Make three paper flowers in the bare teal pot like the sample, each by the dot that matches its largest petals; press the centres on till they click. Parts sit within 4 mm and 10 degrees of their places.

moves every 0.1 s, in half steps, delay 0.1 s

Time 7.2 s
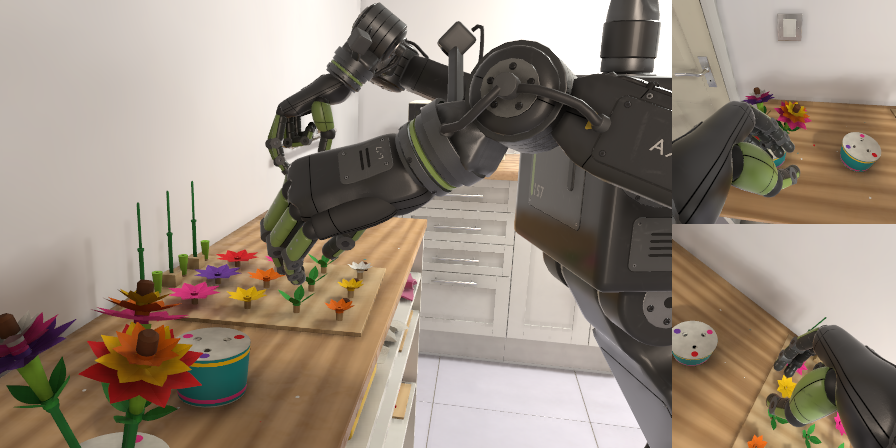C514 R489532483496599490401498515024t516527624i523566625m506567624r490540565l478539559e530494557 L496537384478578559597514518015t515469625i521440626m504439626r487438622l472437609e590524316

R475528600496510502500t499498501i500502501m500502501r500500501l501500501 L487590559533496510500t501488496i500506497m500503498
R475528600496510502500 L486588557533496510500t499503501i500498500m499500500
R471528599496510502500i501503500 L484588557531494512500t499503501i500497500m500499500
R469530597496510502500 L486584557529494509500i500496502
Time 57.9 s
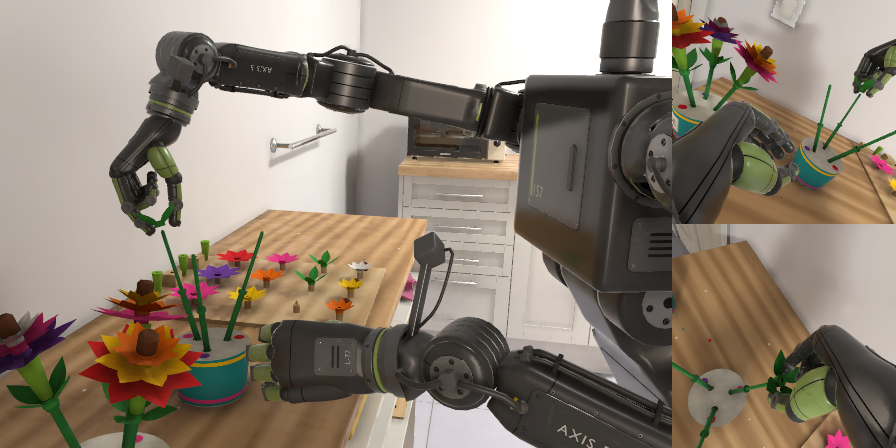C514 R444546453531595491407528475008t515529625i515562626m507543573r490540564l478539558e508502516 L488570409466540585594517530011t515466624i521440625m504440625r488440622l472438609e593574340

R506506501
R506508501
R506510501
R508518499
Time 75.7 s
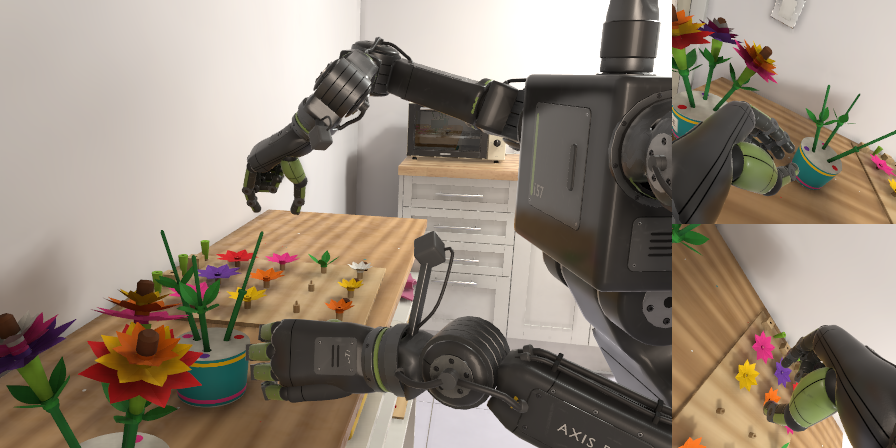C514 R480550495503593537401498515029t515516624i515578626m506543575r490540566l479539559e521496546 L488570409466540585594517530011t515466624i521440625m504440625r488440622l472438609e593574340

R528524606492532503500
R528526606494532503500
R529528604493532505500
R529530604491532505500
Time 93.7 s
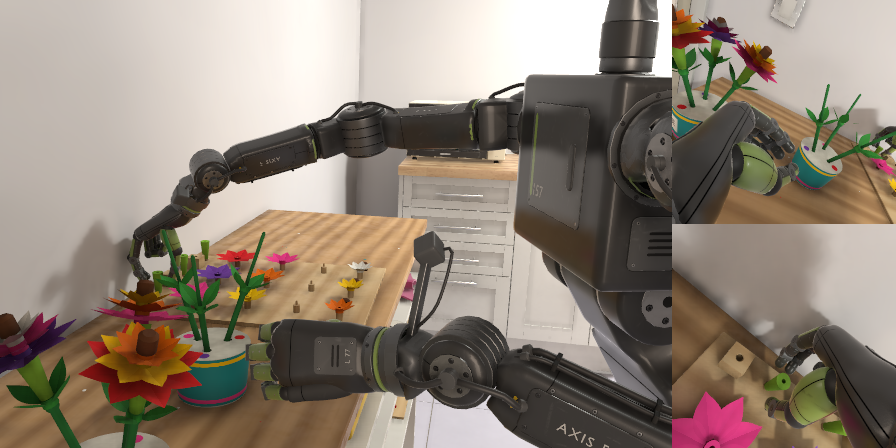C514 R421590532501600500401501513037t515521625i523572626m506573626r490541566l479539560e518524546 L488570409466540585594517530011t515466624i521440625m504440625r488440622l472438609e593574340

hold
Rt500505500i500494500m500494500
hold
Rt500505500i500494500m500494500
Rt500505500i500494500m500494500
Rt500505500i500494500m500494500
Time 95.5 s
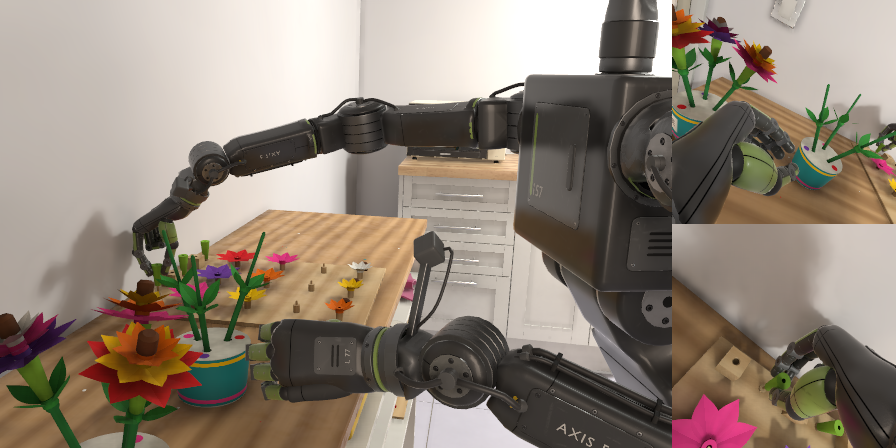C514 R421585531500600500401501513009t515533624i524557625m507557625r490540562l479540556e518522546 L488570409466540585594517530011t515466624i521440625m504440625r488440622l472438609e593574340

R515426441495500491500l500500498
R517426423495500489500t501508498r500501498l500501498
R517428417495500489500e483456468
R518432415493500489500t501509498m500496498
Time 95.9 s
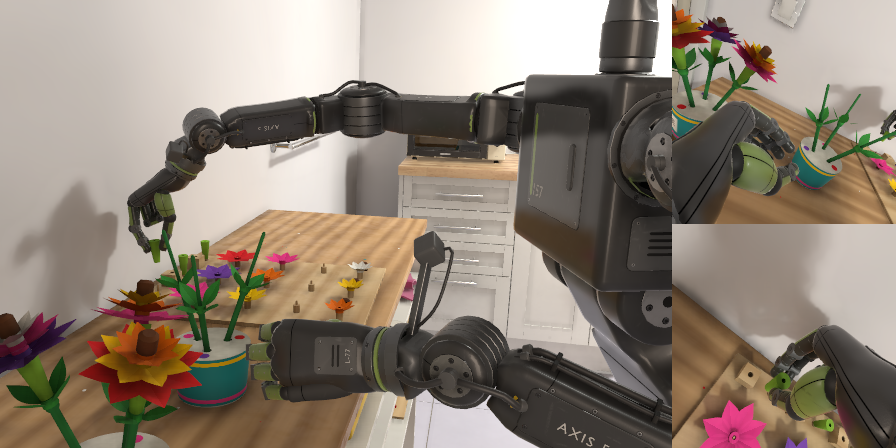C514 R423571520506600496401506513010t515532624i524557626m506557626r490540559l479540553e517514545 L488570409466540585594517530011t515466624i521440625m504440625r488440622l472438609e593574340

R520434416493500489500i498494498r500501499
R520436414493500489500t502509498
R522438412495500489500r500501499l500500499
R522440412495500489500i499494498
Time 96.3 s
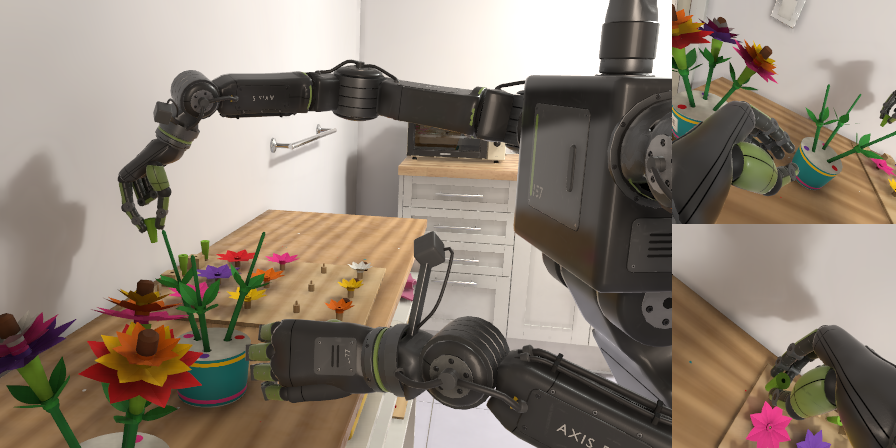C514 R427557501514599492402515513009t515532625i524557626m506557625r490542558l479541553e513506537 L488570409466540585594517530011t515466624i521440625m504440625r488440622l472438609e593574340

R522442410493500489500
R522446410493500489500
R522446410495498491500
R524452410495498491500
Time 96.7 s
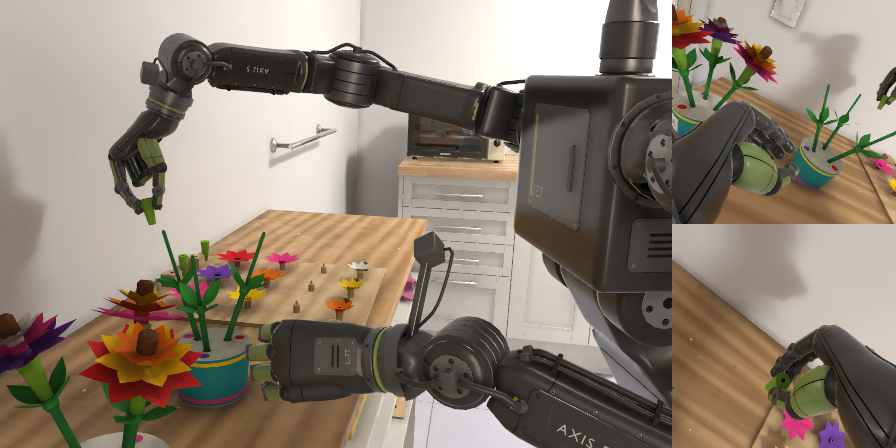C514 R432545481521597487403523512009t516532625i524557626m506556625r490542558l478541552e510500526 L488570409466540585594517530011t515466624i521440625m504440625r488440622l472438609e593574340

R526458408493500489500
R528472417495500491500
R526486434495500493500t501510497m500497499r499501499
R521498456i499493498
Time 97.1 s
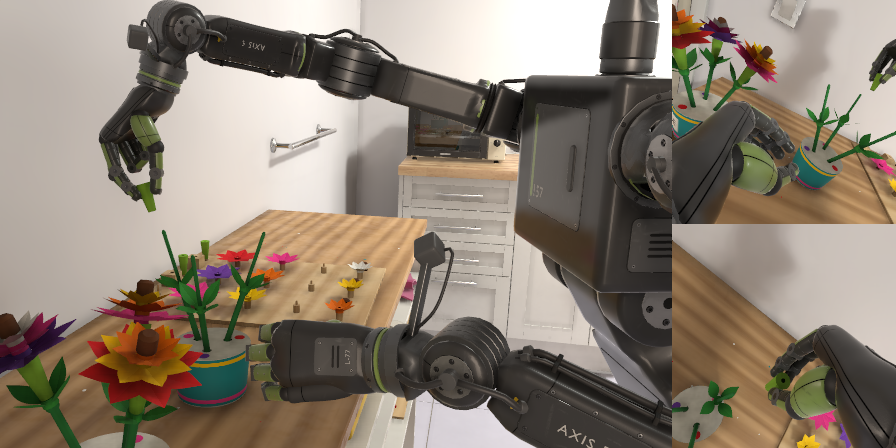C514 R437536461528595484405530510009t516532625i524557626m506556625r490542558l478541552e509496512 L488570409466540585594517530011t515466624i521440625m504440625r488440622l472438609e593574340

R515510476496500496500l500501499
R511512489m500496498r500500499
R506506499
hold
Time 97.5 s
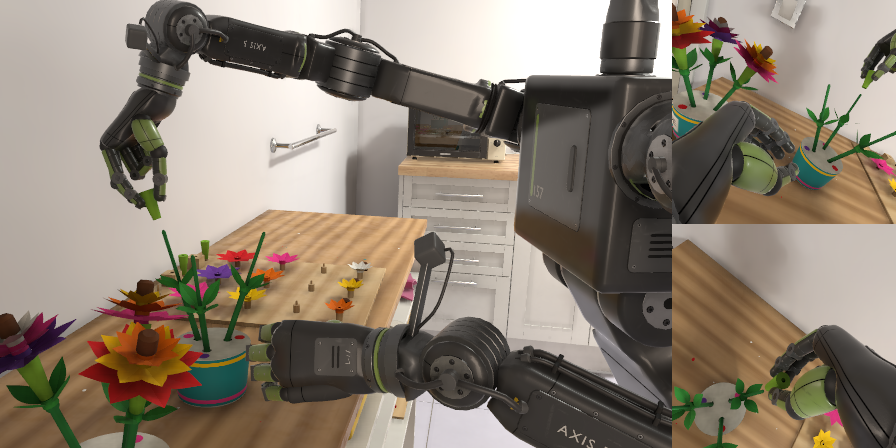C514 R440538454531593482406533510009t515533625i525557626m506557625r489543557l478542551e508497508 L488570409466540585594517530011t515466624i521440625m504440625r488440622l472438609e593574340

hold
hold
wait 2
R501500506
hold
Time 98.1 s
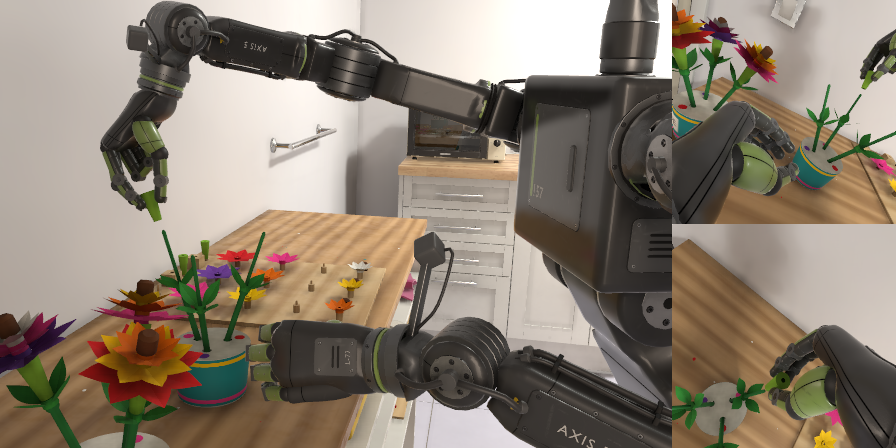C514 R440538454531593482406533510009t515533625i525557626m506557625r490543556l478542551e508497508 L488570409466540585594517530011t515466624i521440625m504440625r488440622l472438609e593574340

R504498504
hold
hold
R506500505496502504500
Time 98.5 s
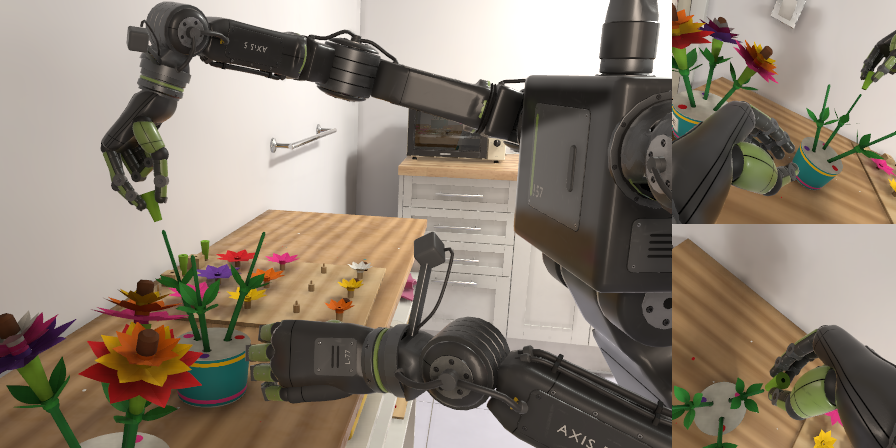C514 R440538455531593482406533510009t515533625i525557626m506557625r490543556l478542551e508497509 L488570409466540585594517530011t515466624i521440625m504440625r488440622l472438609e593574340

R509504507489504505500
R511504507490504503500
R509502505492504501500
R506502503494502501500i498492497m500497499
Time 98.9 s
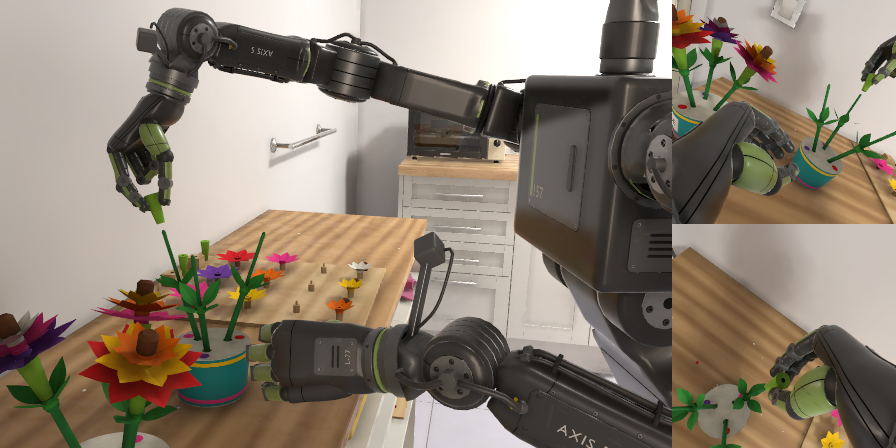C514 R441539455528593476406532510009t515533625i525557626m506557625r490543556l478542551e509497515 L488570409466540585594517530011t515466624i521440625m504440625r488440622l472438609e593574340

R504504500
R504504500500500500500
R506504501
R506506501
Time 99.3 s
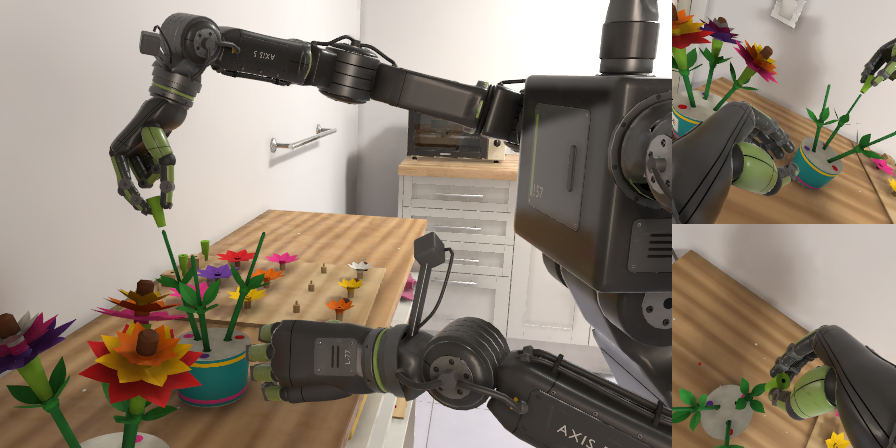C514 R442540455528592474406531510009t515532625i525556626m506557625r490543556l478542551e509498517 L488570409466540585594517530011t515466624i521440625m504440625r488440622l472438609e593574340

R506508503
R506510501
R508512499t503511497
R510520497
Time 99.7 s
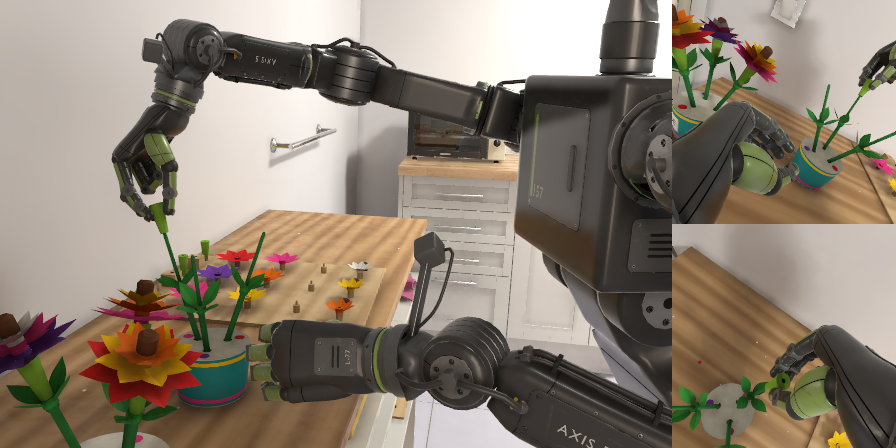C514 R443542454528592474406532510009t515532625i525556626m506557626r490543556l478542551e509499517 L488570409466540585594517530011t515466624i521440625m504440625r488440622l472438609e593574340

R513530495
R517542492
R521550492
R519544494
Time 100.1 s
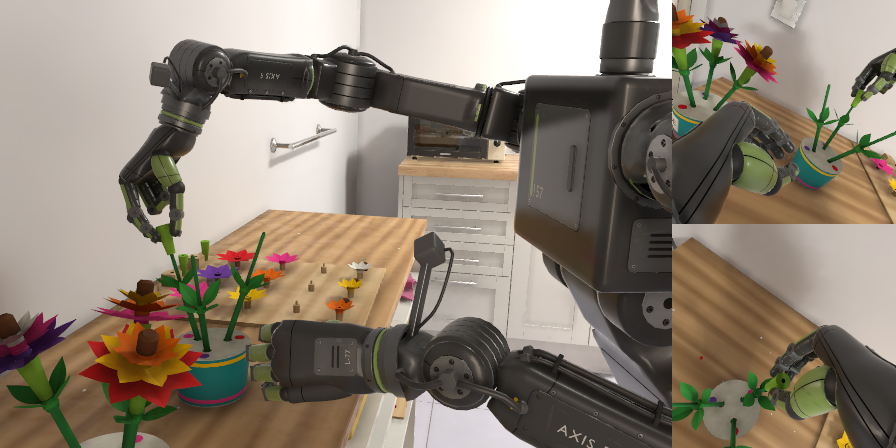C514 R445550453528592474406531510009t516532625i525557626m506557625r490543556l478542551e508502519 L488570409466540585594517530011t515466624i521440625m504440625r488440622l472438609e593574340

R515532496
R511520495
R508514497
R506508501
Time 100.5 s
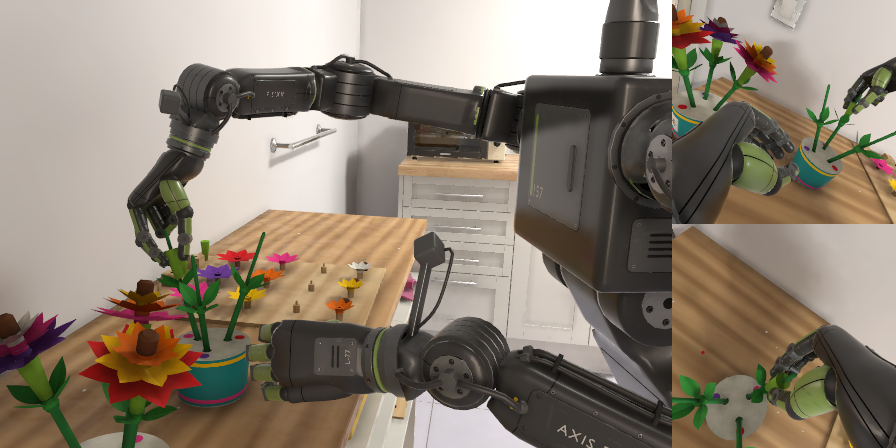C514 R448557451528592474406531510009t516532625i525557626m506557625r490543556l478542551e508505520 L488570409466540585594517530011t515466624i521440625m504440625r488440622l472438609e593574340

hold
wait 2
Rt501505499i499497499m500498500
Rt500501500i500499500m500499500
Rt500498500i500502500m500502500
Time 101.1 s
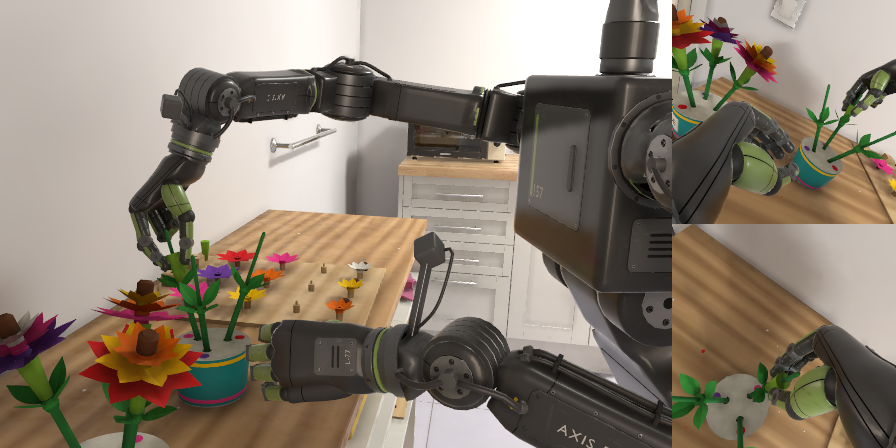C514 R448558451528592474406531510009t516532625i525557626m506557626r490543556l478542551e508506521 L488570409466540585594517530011t515466624i521440625m504440625r488440622l472438609e593574340

Rt500496500i500504500m500505500
Rt500490499i500513499m500513499r500499502l500499501
Rt500488499i499515499m500515499r500498504l501498505
Rt500493500i499511500m500510500r500499503l500499503
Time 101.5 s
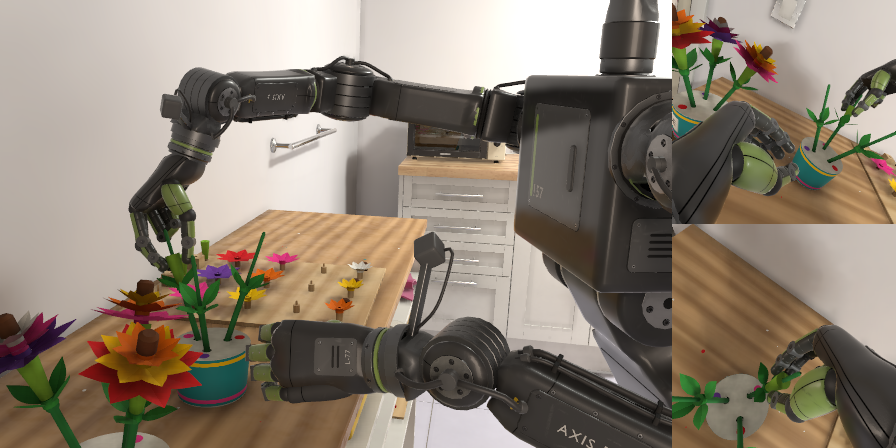C514 R448558451528592474406531510020t515527625i525562626m506563626r490542557l478542551e508506521 L488570409466540585594517530011t515466624i521440625m504440625r488440622l472438609e593574340

Rt500498500i499504500r500499506l501499505
Rl501499504
Rt500501500r500499505
R500488504r500500502l500500502
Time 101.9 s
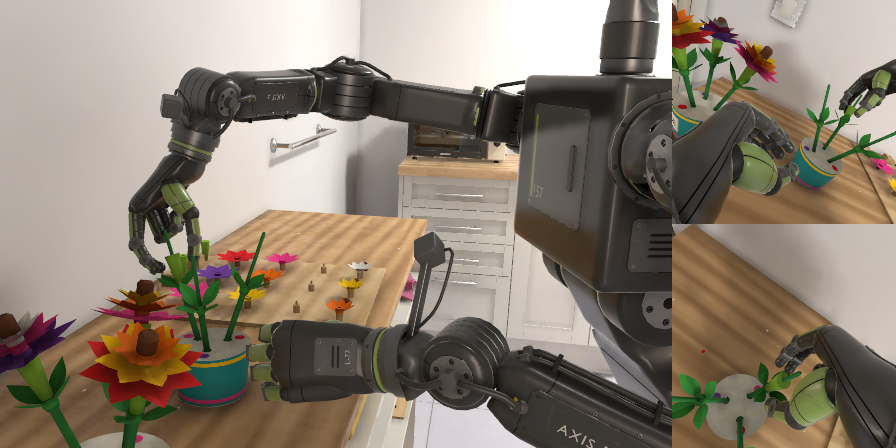C514 R448558451528592474406531510037t515520624i524573626m506573626r490541563l479540557e508506521 L488570409466540585594517530011t515466624i521440625m504440625r488440622l472438609e593574340

R493472507r500500502
R487450513l500500501
R479432522
R475438545504502502500
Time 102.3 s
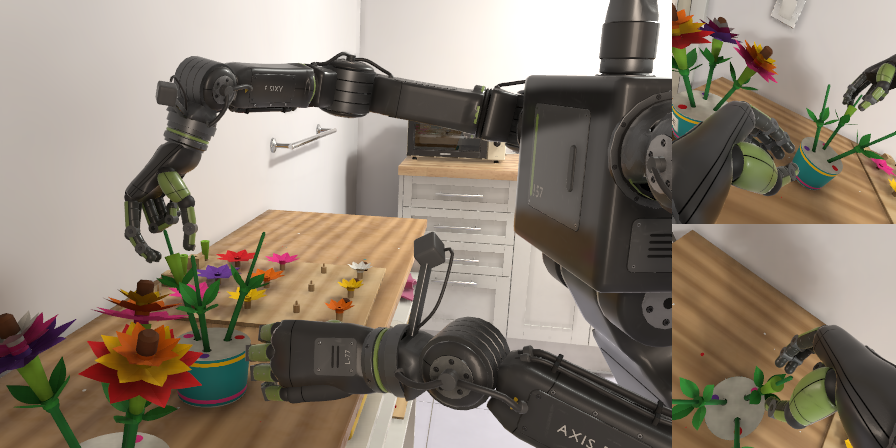C514 R446553452528592474406532510037t515521624i524573625m506573626r490540566l478539559e508504520 L488570409466540585594517530011t515466624i521440625m504440625r488440622l472438609e593574340

R477466578506504505500
R480494602507504507500e518492556
R483510611507504509500
R486518609507506507500
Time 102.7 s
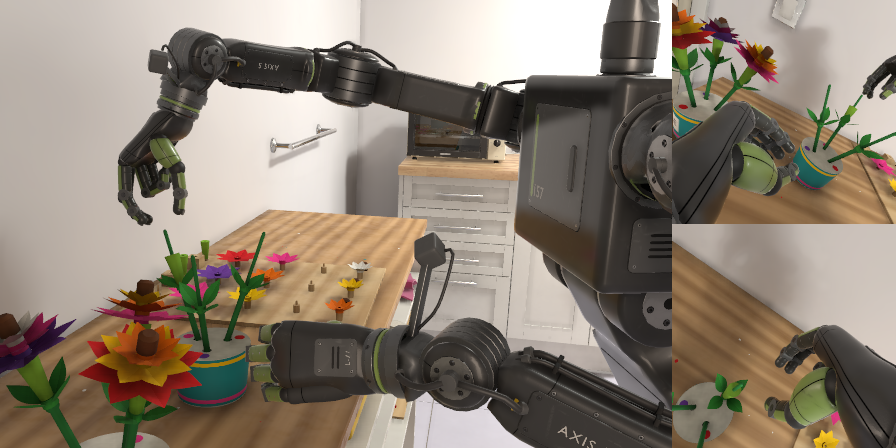C514 R441545467525594477405528514037t515521624i524573625m506573626r490540566l478539559e511500526 L488570409466540585594517530011t515466624i521440625m504440625r488440622l472438609e593574340

R486522607507506507500
R486524605509504507500
R486526605509504507500
R486528605507506507500
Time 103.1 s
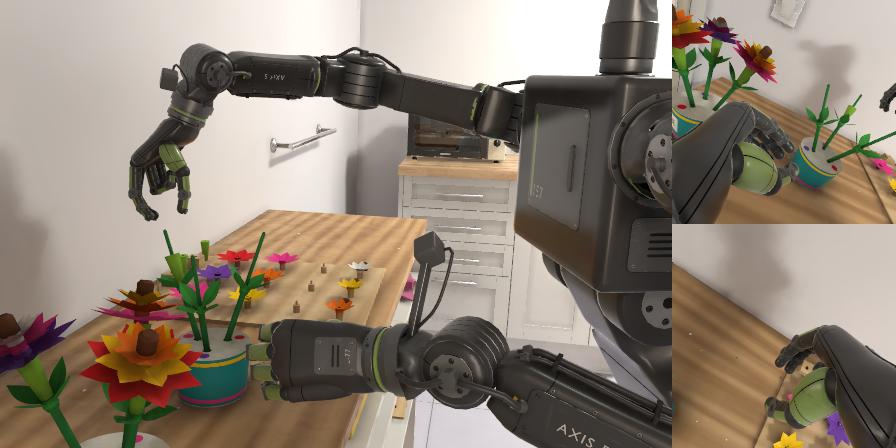C514 R437550490518596481404522519037t515521624i524573625m506573626r490540566l478539559e515502539 L488570409466540585594517530011t515466624i521440625m504440625r488440622l472438609e593574340

R486530605507506507500
R488530603509506507500
R489532601509506509500
R489532599507504509500
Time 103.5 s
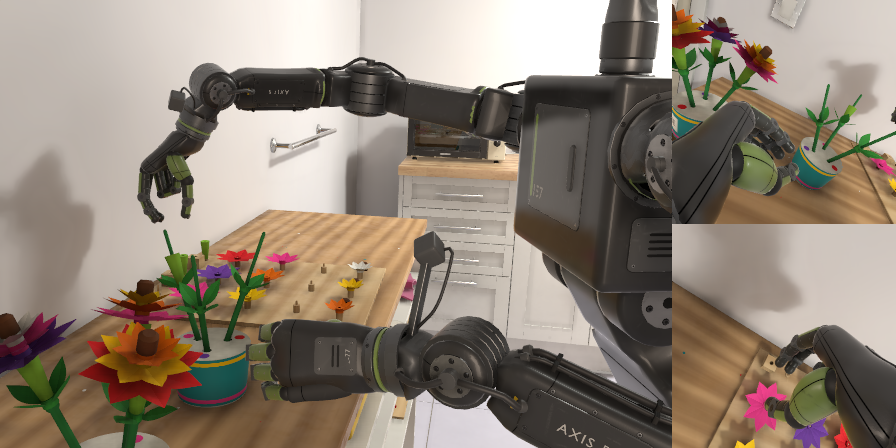C514 R433556513513598487404516524037t515521624i524573625m506573626r490540566l478539559e520506548 L488570409466540585594517530011t515466624i521440625m504440625r488440622l472438609e593574340

R489534599507504507500
R489538599509506507500
R489540597509506507500
R491544596507506507500
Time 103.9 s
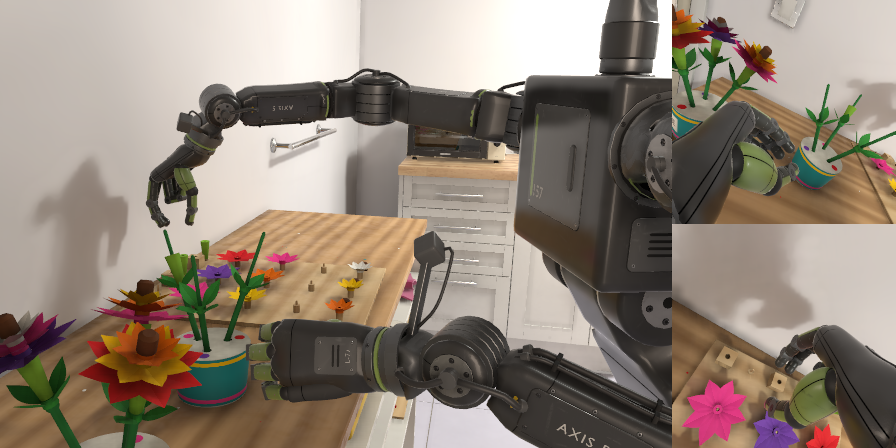C514 R430564535507599492404509528037t515521624i524573625m506573626r490540566l478539559e524511554 L488570409466540585594517530011t515466624i521440625m504440625r488440622l472438609e593574340

R492546592507506509500
R493546578507504507500
R495540558507504507500
R496534536
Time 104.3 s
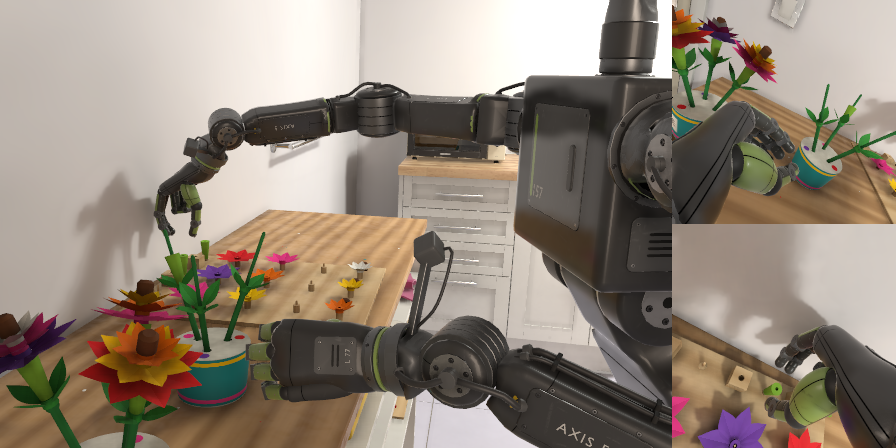C514 R427575555503600497405503532037t515521624i524573625m506573626r490540566l478539559e525517557 L488570409466541585594517530011t515466624i521440625m504440625r488440622l472438609e593574340

R500528520504502502500e493508493
R501516506
R502504500
hold
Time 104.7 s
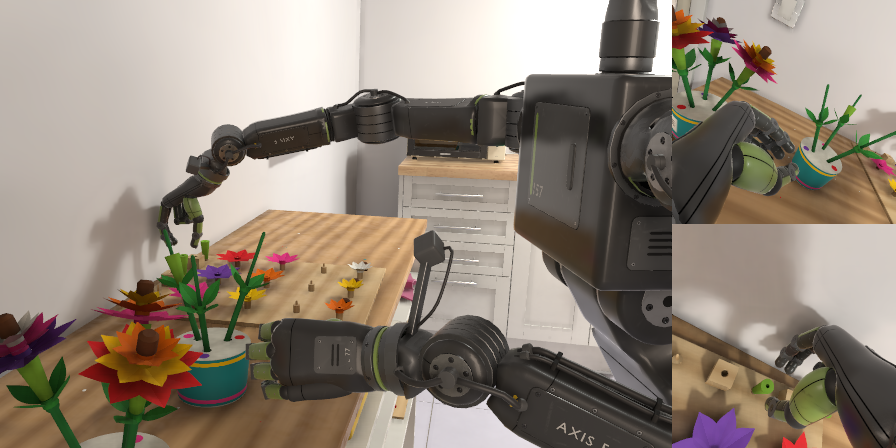C514 R426581561500600500406500533036t515521624i524573625m506572626r490540566l478539559e525519556 L488570409466541585594517530011t515466624i521440625m504440625r488440622l472438609e593574340

hold
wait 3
R502496496
R503496494m500500499
hold
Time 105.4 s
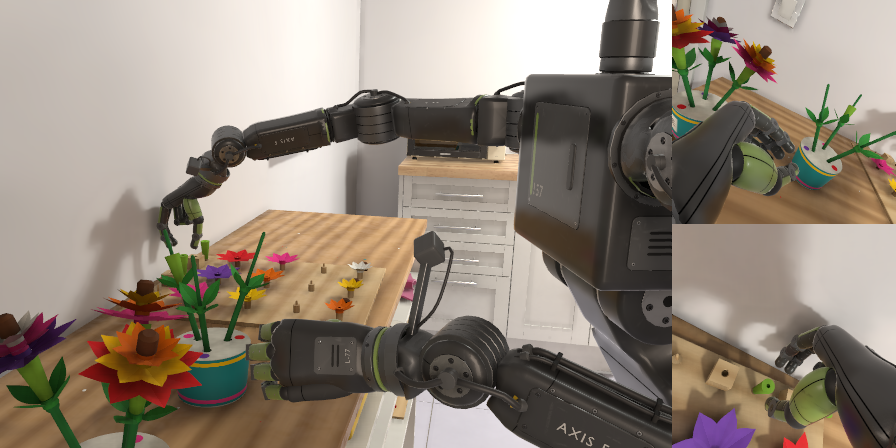C514 R427582560500600500406500533037t515521624i524573625m506572626r490540566l478539559e525519556 L488570409466540585594517530011t515466624i521440625m504440625r488440622l472438609e593574340

hold
Rm500500501
hold
R502508500500500502500
R502520500
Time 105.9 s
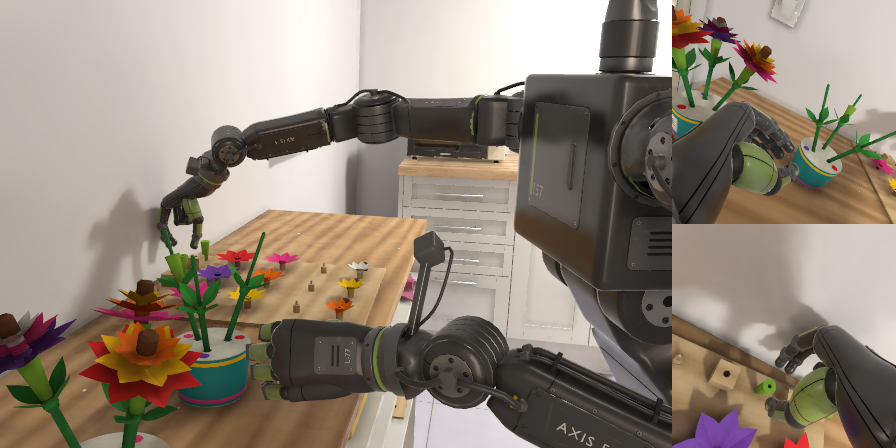C514 R426582560500600500406500533036t515521624i524573625m506572626r490540566l478539559e525519556 L488570409466540585594517530011t515466624i521440625m504440625r488440622l472438609e593574340

R502528500
R502530498
R502526498
R502518498
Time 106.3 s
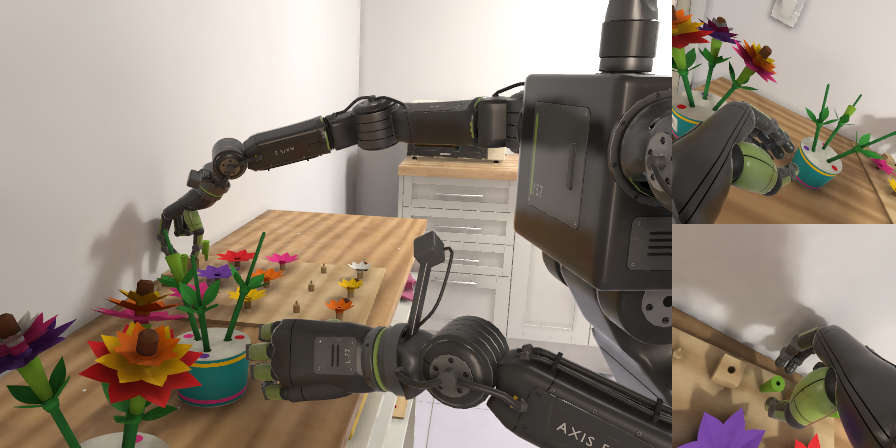C514 R426588560500600500406500533036t515521624i524573625m506572626r490540566l478539559e524522556 L488570409466541585594517530011t515466624i521440625m504440625r488440622l472438609e593574340

R502508498
hold
hold
Rt500504500i500496500m500496500
Rt500505500i500495500m500494500
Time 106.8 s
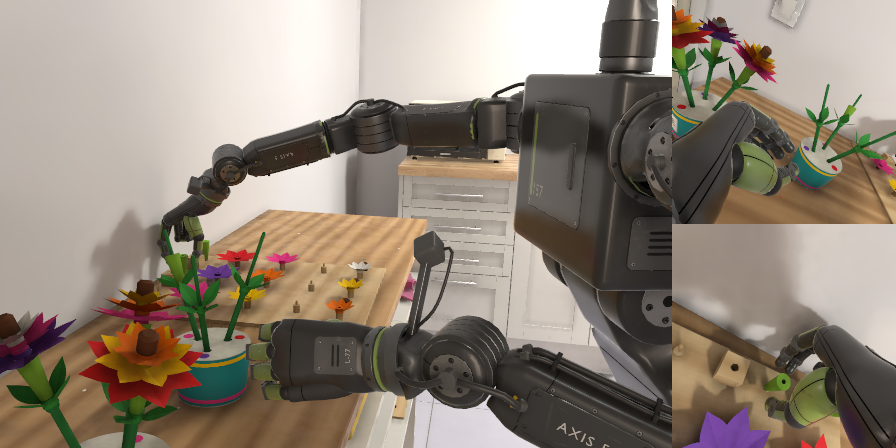C514 R426590560500600500406500533036t515521624i524573625m506572626r490540566l478539559e524523555 L488570409466540585594517530011t515466624i521440625m504440625r488440622l472438609e593574340

Rt500505500i500495500m500494500
Rt500504500i500495500m500494500
Rt500504500i500495500m500494500
Rt500504500i500495500m500494500
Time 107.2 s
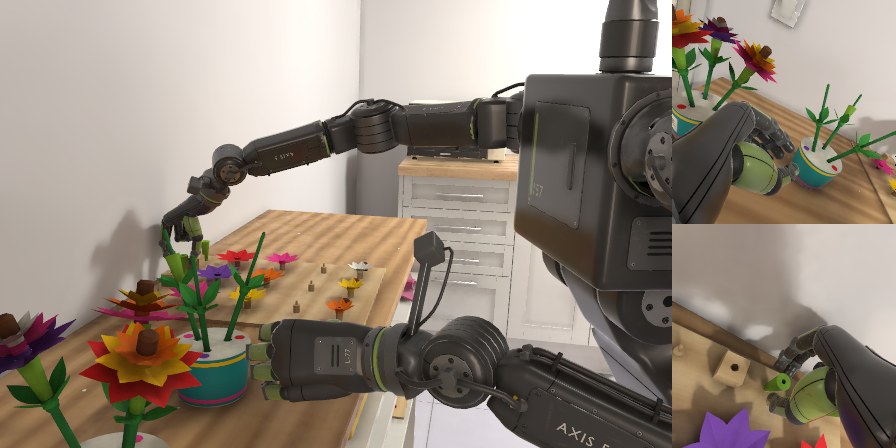C514 R426590560500600500406500533024t515526624i524567625m506565626r490540566l478539559e524523555 L488570409466540585594517530011t515466624i521440625m504440625r488440622l472438609e593574340

Rt500504500i500495500m500494500
Rt499504500i500495500m500494500
Rt499505500i500494500m500494499
Rt499500500i500494500m500498499
